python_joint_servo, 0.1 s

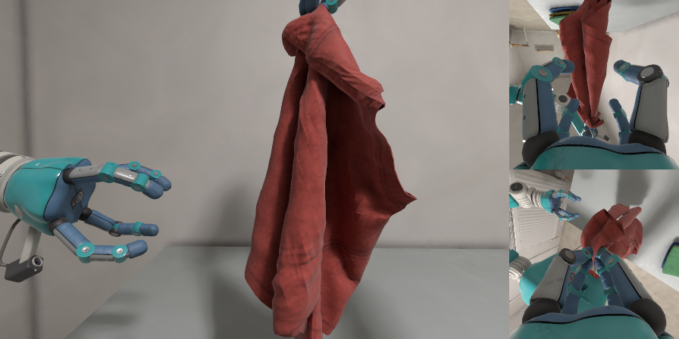R joints 110 38 -51 64 -63 104 -6, 462 -54 512, -5 42 -91, -35 -86 -38, 2, tips 0 -9 124, 7 0 127, 0 6 125, -9 0 124. L joints 94 79 -112 121 40 23 -3, 429 141 265, 25 -93 -27, 64 37 -68, 69, tips 0 41 123, 41 0 123, 0 -41 123, -41 0 123. Torso joints 462. Base. Head 3 2. Camera 167 5 325, 100 5 -4, 5 -100 0
right.servo_j([1.914, 0.666, -0.890, 1.119, -1.103, 1.816, -0.102])
right.gripper.move(0.002)
right.move_thumb(0.000, -0.009, 0.124)
right.move_index(0.007, 0.000, 0.127)
right.move_middle(0.000, 0.006, 0.125)
right.move_ring(-0.009, 0.000, 0.124)
left.servo_j([1.636, 1.386, -1.950, 2.119, 0.706, 0.408, -0.048])
left.gripper.move(0.069)
left.move_thumb(0.000, 0.041, 0.123)
left.move_index(0.041, 0.000, 0.123)
left.move_middle(0.000, -0.041, 0.123)
left.move_ring(-0.041, 0.000, 0.123)
torso.move(0.462)
base.move(0.000, 0.000, 0.000)
head.move(0.052, 0.036)

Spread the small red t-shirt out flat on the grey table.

right.servo_j([1.914, 0.667, -0.890, 1.121, -1.103, 1.816, -0.099])
right.gripper.move(0.000)
right.move_thumb(0.000, 0.021, 0.101)
right.move_index(-0.038, 0.000, 0.084)
right.move_middle(0.000, -0.033, 0.085)
right.move_ring(0.030, 0.000, 0.087)
left.servo_j([1.637, 1.385, -1.952, 2.119, 0.704, 0.410, -0.048])
left.gripper.move(0.070)
left.move_thumb(0.000, 0.042, 0.123)
left.move_index(0.042, 0.000, 0.123)
left.move_middle(0.000, -0.042, 0.123)
left.move_ring(-0.042, 0.000, 0.123)
head.move(0.051, 0.038)
